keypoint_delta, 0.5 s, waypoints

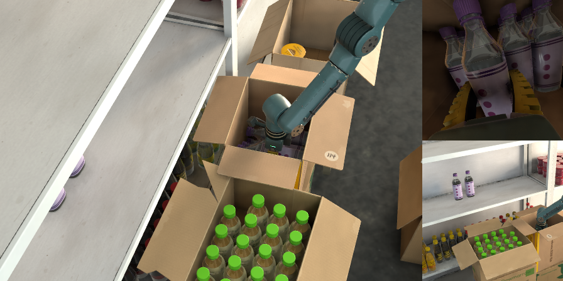R 133 1370 999, 0 100 0, 29 0 96, 61. Base. Camera 2057, -4 79 62, 100 5 0

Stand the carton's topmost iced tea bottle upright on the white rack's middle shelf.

R498411500502499509496499491 B500500500
